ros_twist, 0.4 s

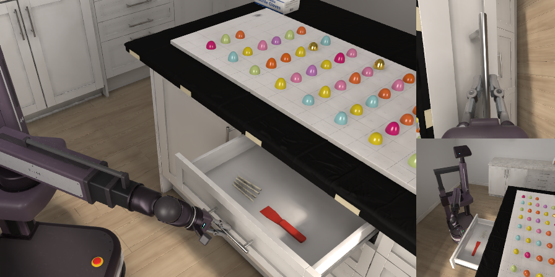R 737 -156 797, 80 19 -57, -45 -45 -77, 11. Camera 771 -964 1785, -8 78 -62, 99 11 0

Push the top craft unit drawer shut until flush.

twist: {linear: {x: 0.038, y: 0.037, z: 0.000}, angular: {x: 0.00, y: 0.02, z: 0.01}}
gripper: {position: 0.001}
